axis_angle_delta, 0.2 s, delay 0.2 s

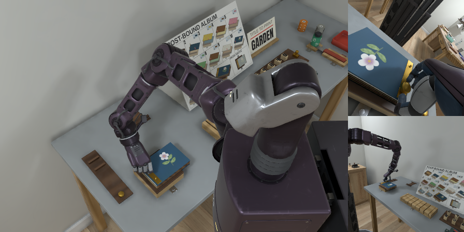R 308 -329 860, 0 0 -100, -56 83 0, 16, tips 14 20 90, 14 60 92, 6 37 62, -8 34 55, -18 33 50. Base. Camera 214 313 1895, -1 -64 -77, -100 2 0

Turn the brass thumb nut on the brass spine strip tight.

position: -0.1 0.2 -0.1; rotation: 0.00 0.00 1.00 44.7; gripper: 1.2; thumb: 0.1 0.5 0.0; index: 0.1 -0.5 0.0; middle: 0.0 0.0 0.0; ring: 0.0 0.0 -0.1; little: 0.0 0.0 0.0
base: 0.0 0.0 0.0
